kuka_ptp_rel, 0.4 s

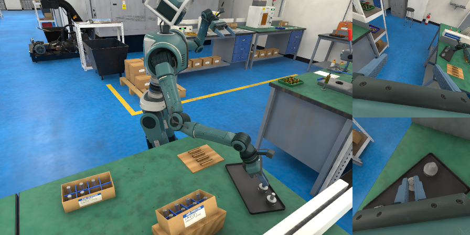R joints 22 37 18 64 -145 63 -19, 540 -605 56, 60 -15 -79, -22 -97 1, 14. L joints 61 57 -7 132 -91 88 22, 398 200 487, 68 -55 -48, -64 -76 -4, 110. Torso joints 486. Base. Camera 212 -1292 726, -7 86 -51, 99 10 4

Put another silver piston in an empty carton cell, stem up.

R: PTP_REL {A1 0.02, A2 0.49, A3 -0.01, A4 1.33, A5 0.06, A6 1.32, A7 0.79}
R: GRIP(0.0)
L: PTP_REL {A1 -0.08, A2 0.05, A3 0.11, A4 0.03, A5 0.06, A6 -0.01, A7 -0.02}
